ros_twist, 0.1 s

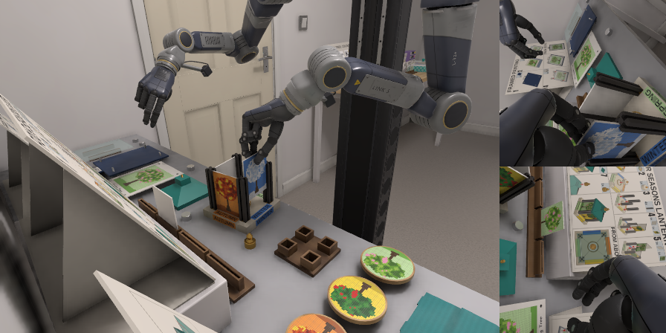R 432 -365 987, 38 -27 -88, 67 74 6, 22, tips 15 28 124, 24 65 126, 6 65 125, -10 41 65, -21 39 60. L 372 -42 937, 45 -3 -89, -7 99 -7, 0, tips 15 -40 124, 24 -53 125, 6 -54 125, -10 -43 56, -22 -42 51. Base. Camera 814 391 1204, -63 -65 -42, -69 72 -6

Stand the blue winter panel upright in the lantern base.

right_twist: {linear: {x: 0.000, y: 0.000, z: 0.000}, angular: {x: 0.00, y: 0.00, z: 0.00}}
right_gripper: {position: 0.021}
right_thumb: {thumb_x: 0.000, thumb_y: 0.000, thumb_z: 0.000}
right_index: {index_x: 0.000, index_y: 0.000, index_z: 0.000}
right_middle: {middle_x: 0.000, middle_y: 0.000, middle_z: 0.000}
right_ring: {ring_x: 0.000, ring_y: 0.000, ring_z: 0.000}
right_little: {little_x: 0.000, little_y: 0.000, little_z: 0.000}
left_twist: {linear: {x: 0.002, y: 0.004, z: -0.100}, angular: {x: 0.00, y: 0.00, z: 0.00}}
left_gripper: {position: 0.000}
left_thumb: {thumb_x: 0.000, thumb_y: 0.000, thumb_z: 0.000}
left_index: {index_x: 0.000, index_y: 0.000, index_z: 0.000}
left_middle: {middle_x: 0.000, middle_y: 0.000, middle_z: 0.000}
left_ring: {ring_x: 0.000, ring_y: 0.000, ring_z: 0.000}
left_little: {little_x: 0.000, little_y: 0.000, little_z: 0.000}
cmd_vel: {linear: {x: 0.000, y: 0.000}, angular: {z: 0.00}}
